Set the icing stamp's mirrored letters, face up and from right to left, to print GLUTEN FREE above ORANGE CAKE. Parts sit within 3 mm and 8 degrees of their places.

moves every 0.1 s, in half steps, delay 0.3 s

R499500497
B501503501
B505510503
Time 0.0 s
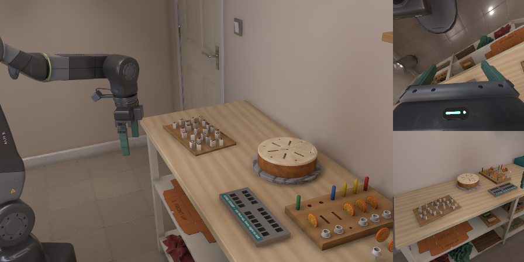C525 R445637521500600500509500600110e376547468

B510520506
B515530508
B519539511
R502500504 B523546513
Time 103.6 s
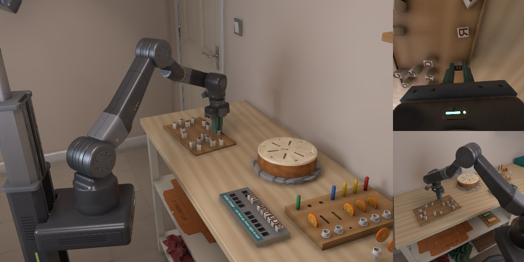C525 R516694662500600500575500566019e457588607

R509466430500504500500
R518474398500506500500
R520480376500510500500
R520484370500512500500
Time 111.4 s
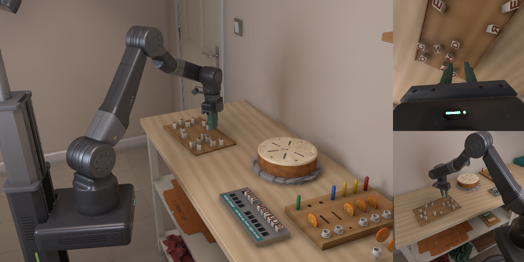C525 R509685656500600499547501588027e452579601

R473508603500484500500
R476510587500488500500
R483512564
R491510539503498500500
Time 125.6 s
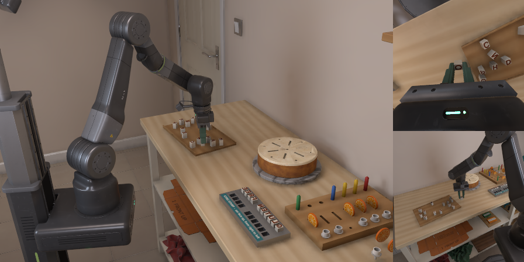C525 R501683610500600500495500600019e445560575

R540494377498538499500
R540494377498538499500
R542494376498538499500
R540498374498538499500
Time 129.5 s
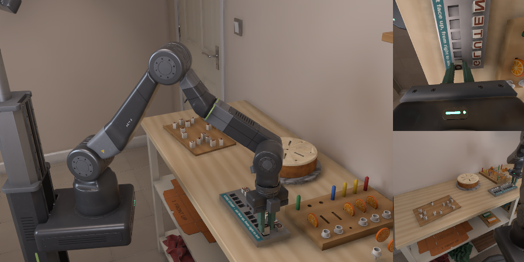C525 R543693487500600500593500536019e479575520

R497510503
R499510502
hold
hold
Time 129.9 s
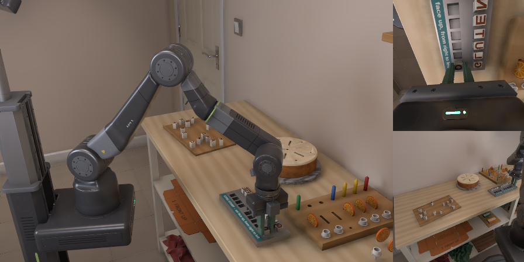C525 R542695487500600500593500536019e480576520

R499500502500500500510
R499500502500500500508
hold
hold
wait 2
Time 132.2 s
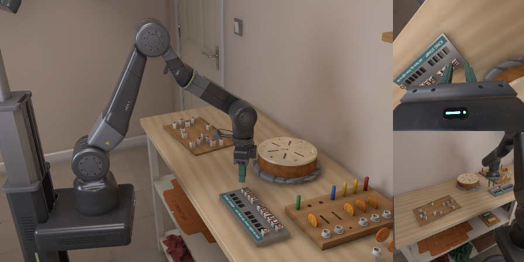C525 R530685552500600499507501600027e462562553

R472498630502426501500
R473498629502426501500
R473500629501426498500
R474500627501424498500
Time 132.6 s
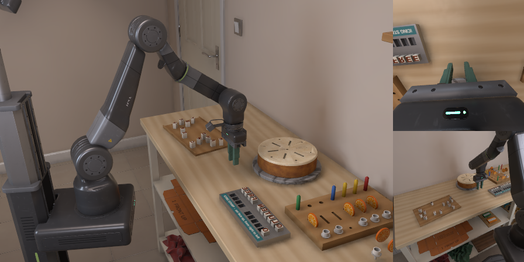C525 R525684580500600499453501588027e458563566

R474500627502424501500
R474500627502426501500
R473502629502426501500
R473502629501426498500
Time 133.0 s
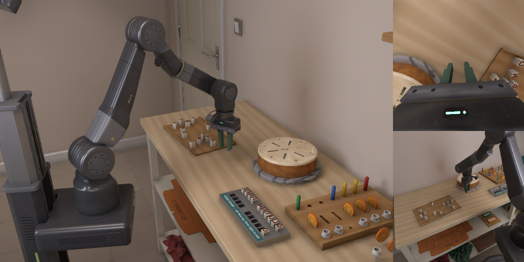C525 R520684608500600499413501549027e456567579

R474502627501424498500
R473502626502424501500
R474504627502426501500
R475506626503430500500
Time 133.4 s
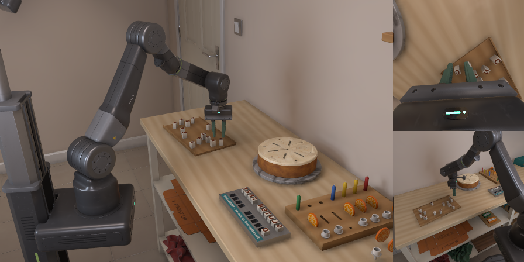C525 R515685637500600499400500496027e454574593

R476508616501444498500
R479510600500460500500
R484510575502478501500
R489510551503492500500
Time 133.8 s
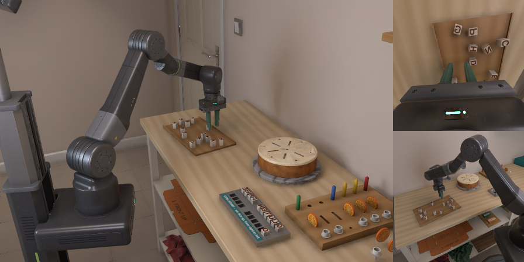C525 R510687664500600500416500445027e452585608

R492506525
hold
R500498497500500500500
hold
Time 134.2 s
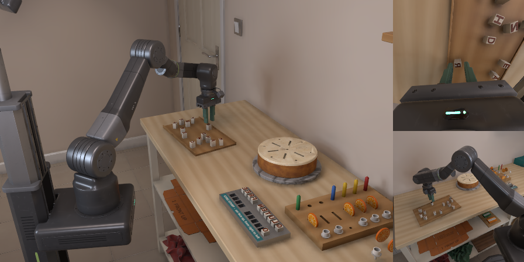C525 R507689679500600500425500434027e452592615

hold
hold
hold
R498496496
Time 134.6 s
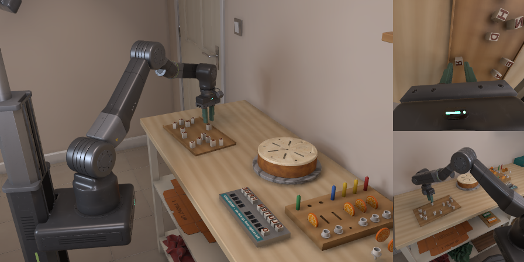C525 R507689679500600500425500434027e452593615

R500496494
hold
R498498496
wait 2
R498512499
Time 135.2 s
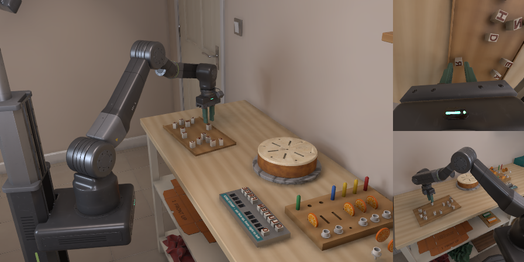C525 R507689679500600500425500434027e452592614

R498524499
R498528499
R498520499501500498486
R497512497
R497504497
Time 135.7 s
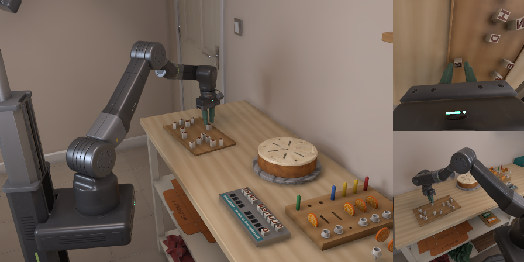C525 R507693679500600500425500434027e452594616

hold
hold
hold
R498500499500500500493
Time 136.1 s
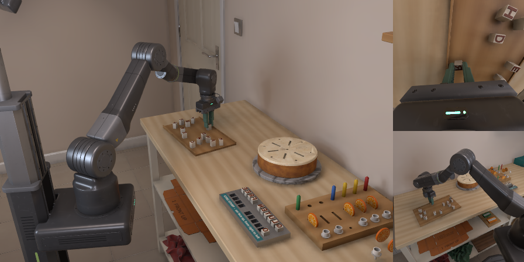C525 R507695679500600500425500434019e452594616

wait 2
R500478497
R498456496
R502446486
R504456470500504500500
R510468438500514500500
R516476406500528500500
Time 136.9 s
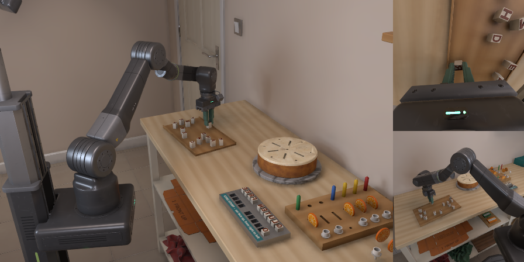C525 R507690678501600500425500434019e451591614

R520480383499548502500
R520484376499566502500
R522488375500572500500
R522490375500574500500
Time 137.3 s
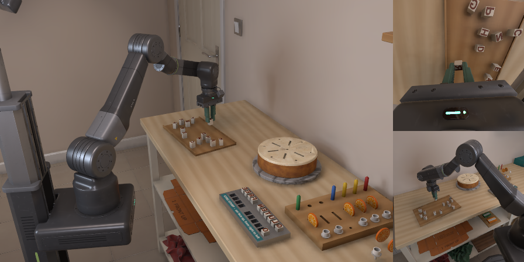C525 R510684663500600500416500446019e452580603

R520492373500574500500
R521494372500574500500
R521494372497574500500
R522494375497574500500
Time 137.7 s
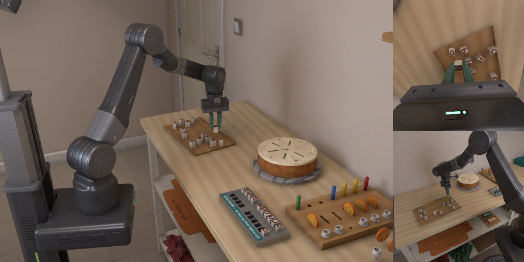C525 R514681637500600501400500497019e453570588

R522496375500574500500
R523496373500576500500
R521496372500576500500
R522498375497574500500
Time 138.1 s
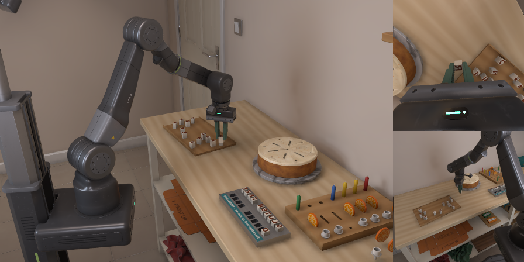C525 R520681606500600501417500556019e454564575

R522498375497574500500
R523498373500574500500
R521500372500574500500
R522500375498574499500
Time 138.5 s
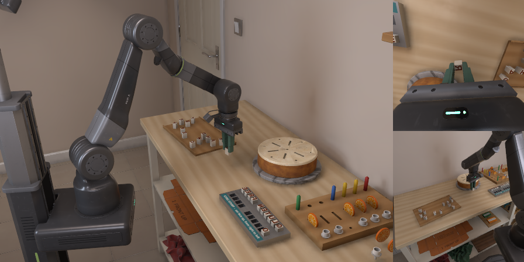C525 R524680583500600500453500588019e456561563

R522502375497574500500
R522502375499574502500
R522504375500574500500
R522504375498574499500
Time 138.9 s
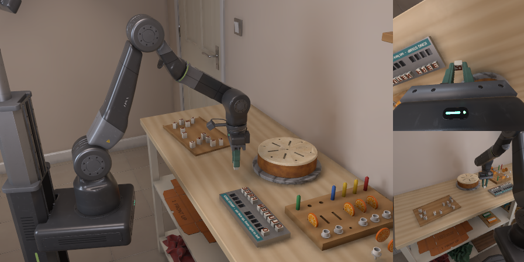C525 R529681556500600501507499600019e460561551

R522506375497574500500
R523506376497574500500
R522510377498570499500
R519512380498562499500
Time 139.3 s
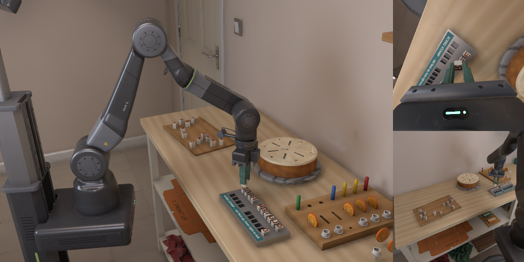C525 R533682529499600501559500581019e466563539

R517512396500546500500
R515514416500528500500
R509516445498512499500
R504518470
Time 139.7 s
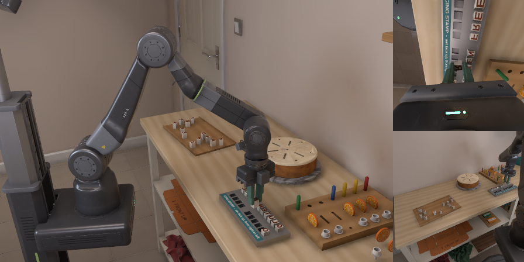C525 R538684503499600501590500543019e472568527

R501510490
hold
hold
hold
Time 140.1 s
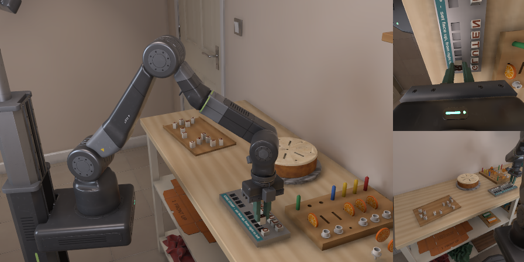C525 R540688492500600500594500535019e475571523

hold
R497498503
R498500506
hold
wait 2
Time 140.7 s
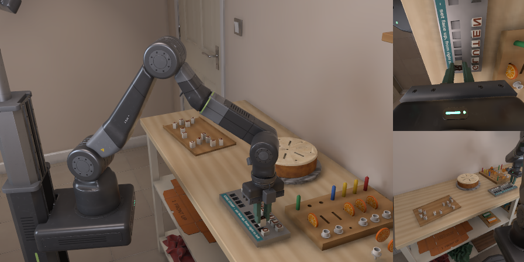C525 R540688492500600500593500536019e475571523

hold
R497504500
R497508500
R499510502
R499510502
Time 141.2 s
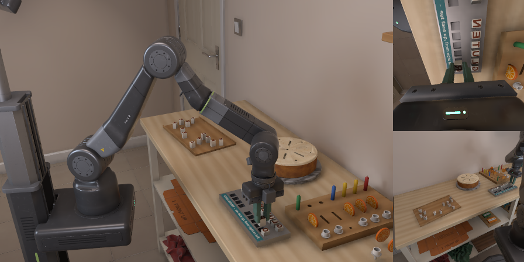C525 R540689492500600500593500536019e475571523

R499510502
R497510500
R497510500
R499510502
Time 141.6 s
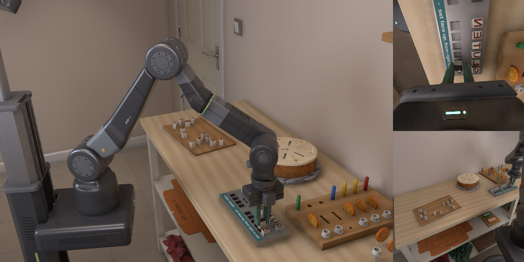C525 R540691492500600500593500536019e477573523

R499510502
R499510502
R499510502
R499510502
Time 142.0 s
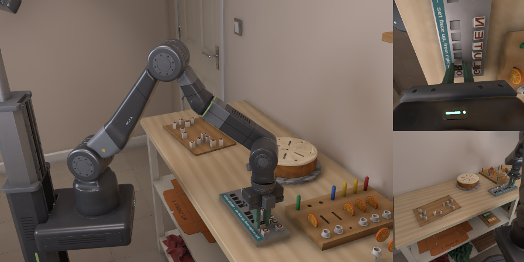C525 R540694492500600500593500536019e478574523

hold
hold
R497500500500500500510
R497500500500500500508
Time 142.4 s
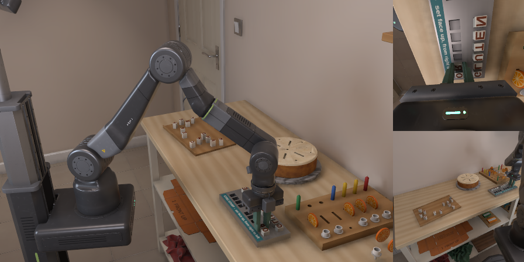C525 R540696492500600500593500536019e479574522

hold
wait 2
R499498502
R499496502
R499482502
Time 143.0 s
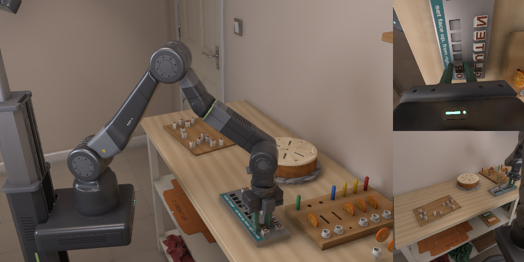C525 R540696492500600500593500536027e479575522

R498464506
R487462531500496500500
R475470560500490500500
R467478590500474500500
R460480610500458500500
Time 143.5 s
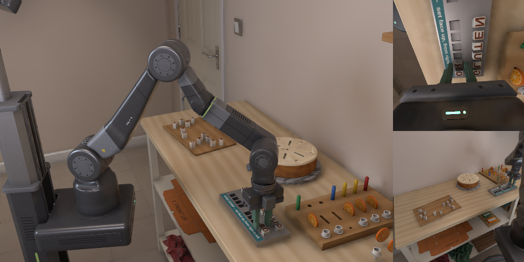C525 R540691493500600500593500536027e476571524

R454484620500446500500
R452488622500438500500
R454492620502436501500
R454492620502436501500
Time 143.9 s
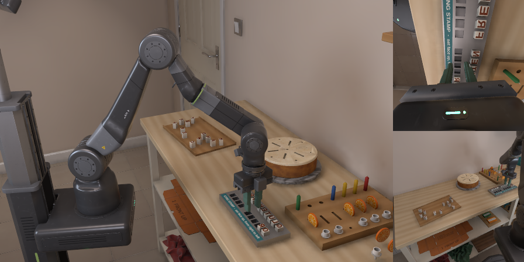C525 R533687513500600500583500556027e467564536

R454492620500436500500
R454494620501436498500
R454496620503436500500
R454496620502436501500
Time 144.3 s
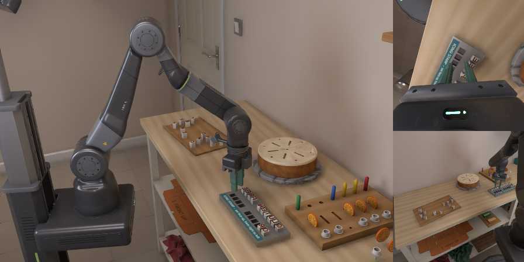C525 R524685539500600500548501588027e458560547

R455496622502436501500
R455498622502436501500
R455498619502436501500
R455498619501436498500
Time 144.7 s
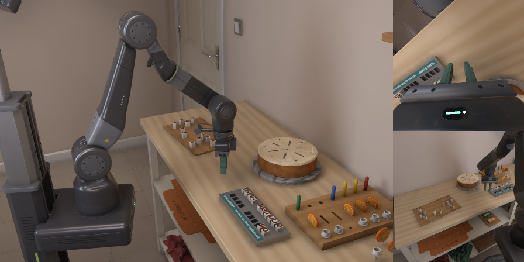C525 R514684565500600500502500600027e451558558

R455500622501436498500
R455500622502436501500
R457500620502436501500
R457502620502436501500
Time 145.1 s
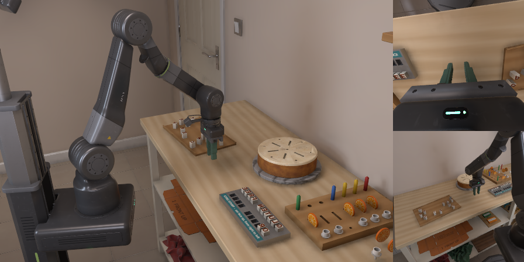C525 R505684591501600500456501590027e446558569

R457502620502436501500
R457502620502436501500
R457502620503436500500
R455504619501436498500
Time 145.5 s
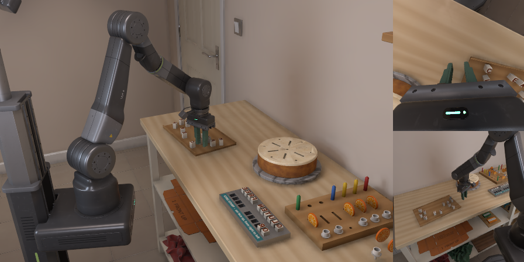C525 R496685618500600499419500559027e442561581

R455506619500436500500
R456506617502438501500
R460508607502450501500
R463510594503466500500
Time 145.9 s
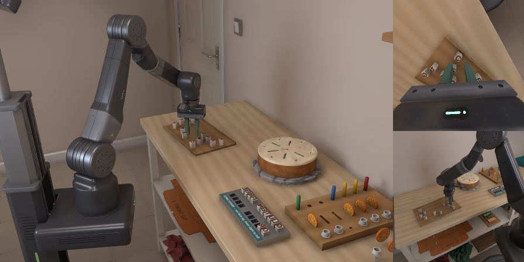C525 R486686644501600499401501515027e438567594

R471512572503482500500
R480510549500492500500
R491506524500498500500
hold
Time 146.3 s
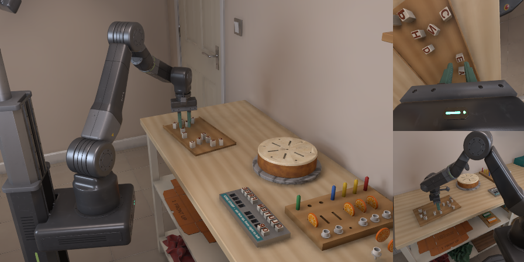C525 R478688666500600500402500482027e435575605

hold
hold
hold
hold
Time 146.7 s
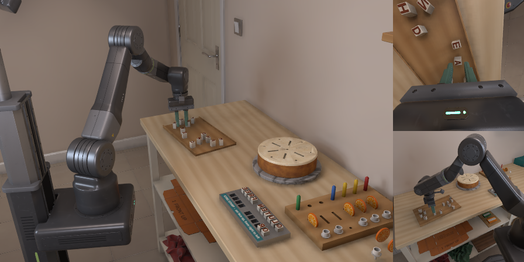C525 R476689671500600500402500480027e435577608

hold
R501498496
hold
R501498496
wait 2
